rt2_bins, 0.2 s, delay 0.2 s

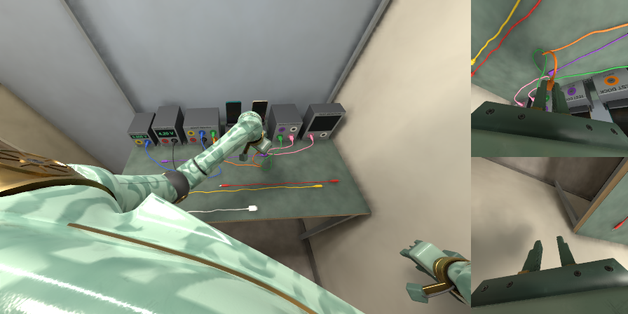R 341 -393 145, 36 -19 -91, 46 89 0, 30. L 524 128 126, 39 -14 -91, 31 95 -1, 12. Base. Head 27 54. Camera 103 33 656, 52 26 -81, 45 -89 0

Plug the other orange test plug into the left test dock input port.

0 128 128 128 128 128 128 186 132 147 128 128 128 157 255 128 128 128 128 128
